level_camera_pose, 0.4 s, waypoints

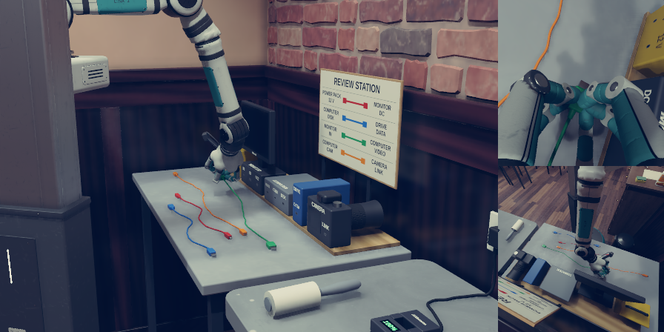R -91 489 1822, -18 73 66, 98 21 4, 13, tips 0 -14 139, 7 -3 136, 8 10 139, -4 16 140, -15 -13 141. Base. Camera 550, 0 24 97, 100 1 0
R477622705482573566598521504013t500500500i500500500m500500500r500500500l500500500 B500500500

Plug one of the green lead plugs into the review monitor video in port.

R478622706486573566598521498000t500502499i497502498m494493494r502486493l512514491
